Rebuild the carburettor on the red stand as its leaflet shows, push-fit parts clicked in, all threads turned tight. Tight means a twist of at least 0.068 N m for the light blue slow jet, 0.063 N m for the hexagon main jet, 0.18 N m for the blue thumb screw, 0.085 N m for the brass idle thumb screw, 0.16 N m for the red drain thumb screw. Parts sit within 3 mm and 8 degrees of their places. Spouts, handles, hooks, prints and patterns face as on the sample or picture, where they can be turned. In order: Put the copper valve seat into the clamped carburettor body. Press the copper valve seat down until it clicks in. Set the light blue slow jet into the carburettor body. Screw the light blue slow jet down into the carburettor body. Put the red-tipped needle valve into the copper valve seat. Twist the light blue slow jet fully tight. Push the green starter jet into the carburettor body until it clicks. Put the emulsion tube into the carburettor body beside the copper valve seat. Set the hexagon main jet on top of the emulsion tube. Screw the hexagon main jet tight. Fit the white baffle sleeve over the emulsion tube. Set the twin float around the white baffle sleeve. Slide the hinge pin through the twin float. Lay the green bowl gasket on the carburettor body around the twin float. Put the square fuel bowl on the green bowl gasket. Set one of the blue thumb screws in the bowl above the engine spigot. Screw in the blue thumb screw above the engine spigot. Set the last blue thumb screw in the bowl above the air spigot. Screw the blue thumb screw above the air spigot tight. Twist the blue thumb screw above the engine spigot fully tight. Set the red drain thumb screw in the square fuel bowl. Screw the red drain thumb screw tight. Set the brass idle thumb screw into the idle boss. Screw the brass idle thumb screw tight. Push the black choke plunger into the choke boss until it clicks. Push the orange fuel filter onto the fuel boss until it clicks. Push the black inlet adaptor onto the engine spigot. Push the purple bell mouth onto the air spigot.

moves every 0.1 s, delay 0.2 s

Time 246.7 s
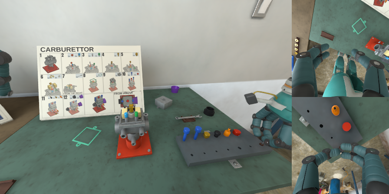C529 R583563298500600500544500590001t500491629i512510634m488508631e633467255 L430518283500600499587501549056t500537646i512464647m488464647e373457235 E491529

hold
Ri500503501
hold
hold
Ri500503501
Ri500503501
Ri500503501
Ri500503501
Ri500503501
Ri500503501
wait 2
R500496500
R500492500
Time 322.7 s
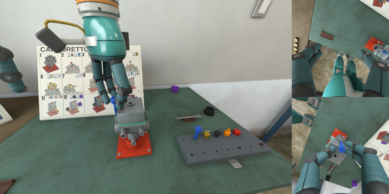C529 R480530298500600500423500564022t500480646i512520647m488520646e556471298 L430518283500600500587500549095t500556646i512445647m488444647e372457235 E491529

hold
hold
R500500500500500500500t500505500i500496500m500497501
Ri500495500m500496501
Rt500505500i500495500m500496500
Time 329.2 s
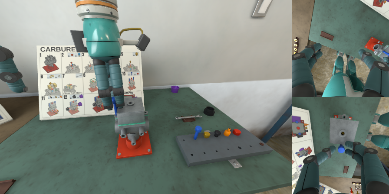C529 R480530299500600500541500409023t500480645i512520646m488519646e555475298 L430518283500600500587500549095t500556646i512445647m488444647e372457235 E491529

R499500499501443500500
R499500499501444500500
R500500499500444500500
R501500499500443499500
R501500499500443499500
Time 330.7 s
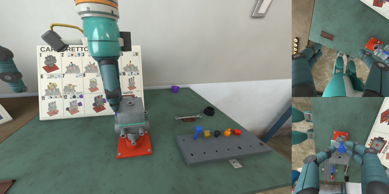C529 R480530298500600500456500590023t500480645i512520646m488519646e556471298 L430518283500600500587500549095t500556646i512445647m488444647e372457235 E491529

R501500501500448500500
R500500501500467500500
R500500500500487500500
hold
R500500500
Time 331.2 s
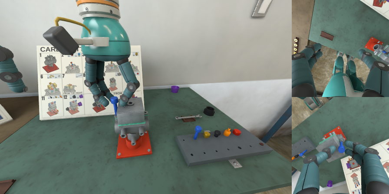C529 R480530298500600500404500529023t500480645i512520646m488519646e556471298 L430518283500600500587500549095t500556646i512445647m488444647e372457235 E491529

Rt500503500i500497500m500496500
Rt500504500
Rm500496500
Rt500504500i500497500m500496500
Rt500504500i500497500m500496500
Ri500497500m500496500
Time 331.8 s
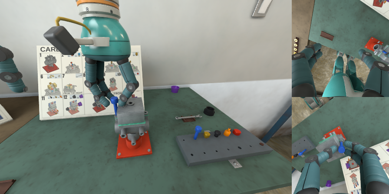C529 R481530298500600500404500529016t500483645i512517646m488516646e556471298 L430518283500600500587500549095t500556646i512445647m488444647e372457235 E491529

Rt500504501i500497501m500495500
Rt500504501i500497501m500501500
Rt500499500i500496500
Ri500495500
Rt500503499i500499499m500498499
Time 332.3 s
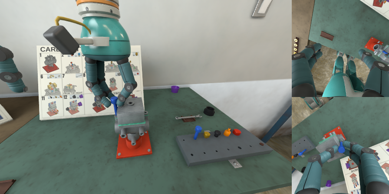C529 R481530298500600500404500529010t500487646i512513647m488514647e556471298 L430518283500600500587500549095t500556646i512445647m488444647e372457235 E491529

Rt500514494i500491496m500490496
Rt500521491i500486494m500484494
Rt500518492i500487495m500487495
R500499500500504500500t500519491i500486494m500485494
R499499500500524500500t500522488i500484492m500483492
R499500499500545500500
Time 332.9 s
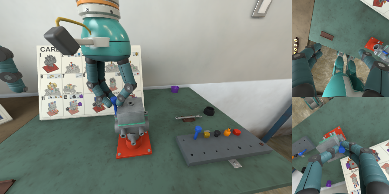C529 R481530298500600500404500529005t500489645i512510646m488512646e556471298 L430518283500600500587500549095t500556646i512445647m488444647e372457235 E491529

R499500499500554500500
R499499500500556500500t500524486i500482491m500481491
R499499500500557500500t500522489i500485493m500483493
R499499500500557501500
R499499501500556501500t500524486i500482492m500481491
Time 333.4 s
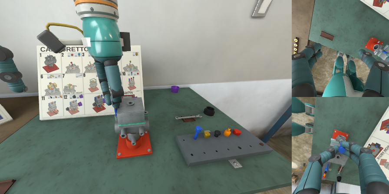C529 R480530298500600500460500592004t500490645i512510646m488512646e556471298 L430518283500600500587500549095t500556646i512445647m488444647e372457235 E491529

R499500501500556500500i500483492
R500500501500557500500i500482492
R500499501500557500500t500527484i500480490m500478490
R500499501500557500500t500529481i500478488m500476488
R501500501500557500500
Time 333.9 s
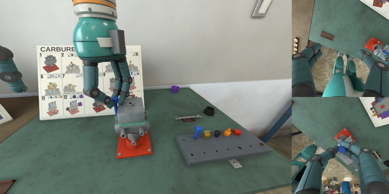C529 R479530298499600500560500580004t500490645i512510646m488512646e555472298 L430518283500600500587500549095t500556646i512445647m488444647e372457235 E491529

R501500501500557500500i500478489
R501499501500556500500i500479489
R502499500500556500500
R502499500500557500500
R502499500499557501500e501506499
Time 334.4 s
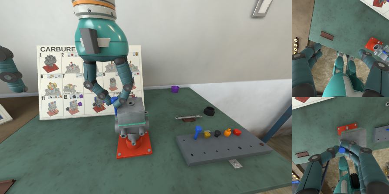C529 R482530299500600501599500487003t500490645i512509646m488512646e557472298 L432517283500600500587500549095t500556646i512445647m488444647e375456235 E491529

R502499499499557501500
R502499499500556500500
R502499499500556500500
R501499498500557500500
R501499498500556500500
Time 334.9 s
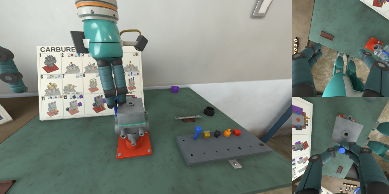C529 R483530299500600500537500407003t500490645i512509646m488512646e558474297 L432517283500600500587500549095t500556646i512445647m488444647e375457235 E491529

R501499498500557500500
R501499498500557501500
R500499498500556501500
R500499498499552501500
R499499498500533500500
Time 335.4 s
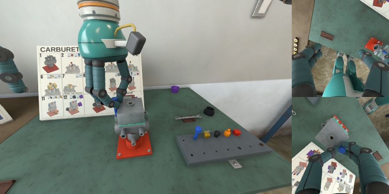C529 R481531299500600500437500422003t500490645i512509646m488512646e556477298 L430518283500600500587500549095t500556646i512445647m488444647e372457235 E491529

R499499499500512500500
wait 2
Rt500516492i500489496m500487495
Rt500499500i500499500m500499500
Rt500499500i500501500m500501500
Rt500498500i500503500m500503500
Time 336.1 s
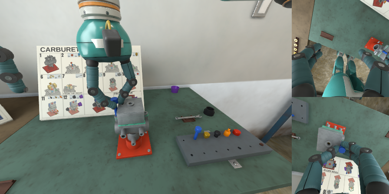C529 R481531299500600500412500452003t500490645i512510646m488512646e556478298 L430518283500600500587500549095t500556646i512445647m488444647e372457235 E491529

Rt500498499i500504499m500504499
Rt500494499i500507500m500507500
Rt500493499i500509500m500508500
Rt500494501i500506501m500504501
Rt500497501
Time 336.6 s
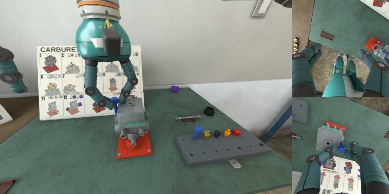C529 R480530299500600500412500452018t500482645i512516646m488518646e556477298 L429518283500600500587500549095t500556646i512445647m488444647e372457235 E491529

hold
R500500500500488500500m500499500
R500500501500465500500
R499500501500449500500
R499500501500445500500
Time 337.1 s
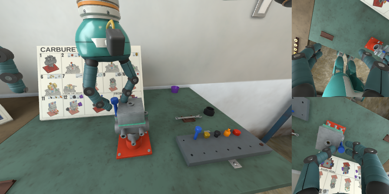C529 R480530299500600500420500440023t500479646i512520646m488520647e556477298 L430518283500600500587500549095t500556646i512445647m488444647e372457235 E491529

R499500500500444500500
R499500500501444500500
R499500500501443499500
R499500500500443499500
R498500499500444500500
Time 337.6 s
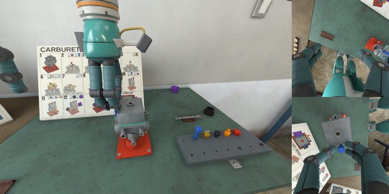C529 R480530299500600500511500401023t500479646i512520647m488520647e555475298 L430518283500600500587500549095t500556646i512445647m488444647e372457235 E491529

R498500499500443500500
R499500499500443500500
R500500499500443500500
R500500499500444500500
R500500499500444500500
